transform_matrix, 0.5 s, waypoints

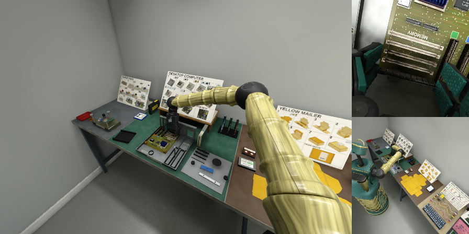R 889 -120 70, -7 5 -100, 63 78 0, 87. Base. Head -10 35. Camera 137 -16 727, 81 -14 -57, -17 -98 0
matrix: -0.773 0.630 -0.069 0.889 0.628 0.776 0.052 -0.120 0.087 -0.003 -0.996 0.070; gripper: 0.087
base: 0.000 0.000 0.000
head: -0.174 0.612

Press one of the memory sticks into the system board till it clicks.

matrix: -0.775 0.628 -0.072 0.877 0.626 0.778 0.051 -0.110 0.088 -0.006 -0.996 0.070; gripper: 0.077
head: -0.172 0.611
